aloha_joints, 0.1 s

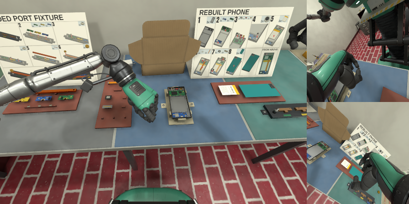R joints 134 95 -103 122 -91 76 -161, 434 -358 291, -1 0 -100, 98 17 -1, 24, tips 17 20 106, 16 73 108, 6 44 74, -10 40 66, -21 39 59. L joints 72 39 -76 98 117 -78 -80, 375 25 86, -13 -16 -98, 65 73 -20, 0, tips 17 -35 106, 19 -54 108, 6 -44 69, -10 -41 61, -22 -40 55. Torso joints 230. Base. Head 0 45. Camera 140 0 493, 60 0 -80, 0 -100 0
[1.255, 0.675, -1.321, 1.705, 2.048, -1.368, -1.404, 0.00, 0.017, -0.035, 0.106, 0.019, -0.054, 0.108, 0.006, -0.044, 0.069, -0.010, -0.041, 0.061, -0.022, -0.040, 0.055, 2.341, 1.662, -1.793, 2.135, -1.595, 1.334, -2.816, 0.25, 0.017, 0.020, 0.106, 0.016, 0.073, 0.108, 0.006, 0.044, 0.074, -0.010, 0.040, 0.066, -0.021, 0.039, 0.059, 0.230, 0.000, 0.000, 0.000, 0.000, 0.785]

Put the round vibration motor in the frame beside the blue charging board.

[1.265, 0.658, -1.339, 1.695, 2.069, -1.367, -1.416, 0.01, 0.017, -0.037, 0.105, 0.019, -0.052, 0.107, 0.006, -0.044, 0.069, -0.010, -0.041, 0.061, -0.021, -0.040, 0.055, 2.338, 1.663, -1.796, 2.136, -1.597, 1.330, -2.815, 0.25, 0.017, 0.020, 0.106, 0.016, 0.074, 0.108, 0.006, 0.044, 0.074, -0.010, 0.040, 0.066, -0.021, 0.039, 0.059, 0.232, 0.000, 0.000, 0.000, 0.001, 0.783]
